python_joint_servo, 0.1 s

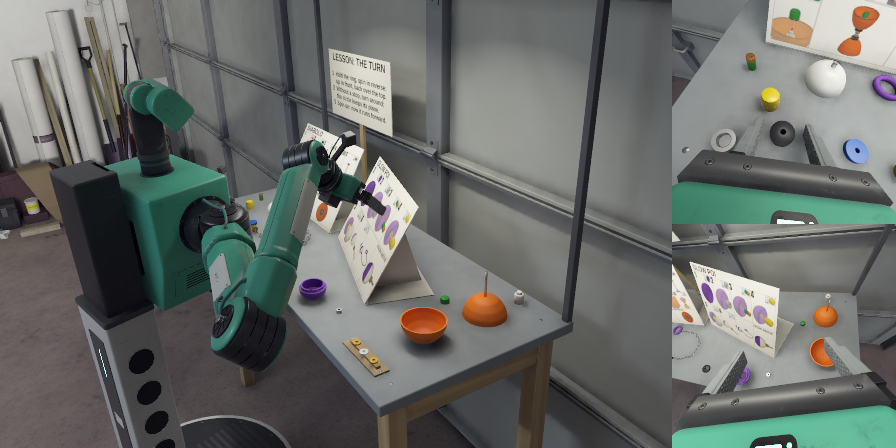R joints 92 120 -44 144 -70 75 29, 311 -426 355, 73 6 -68, 5 -100 -3, 110. L joints -14 62 7 120 -130 51 16, 542 446 18, 73 -13 -67, -18 -98 -1, 56. Torso joints 599. Base. Camera -530 -1305 871, 60 68 -42, 73 -68 -7
right.servo_j([1.613, 2.100, -0.768, 2.507, -1.223, 1.308, 0.500])
right.gripper.move(0.110)
left.servo_j([-0.239, 1.074, 0.126, 2.103, -2.276, 0.890, 0.288])
left.gripper.move(0.056)
torso.move(0.599)
base.move(0.000, 0.000, 0.000)

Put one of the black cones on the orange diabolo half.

left.servo_j([-0.241, 1.076, 0.129, 2.102, -2.272, 0.889, 0.286])
left.gripper.move(0.026)
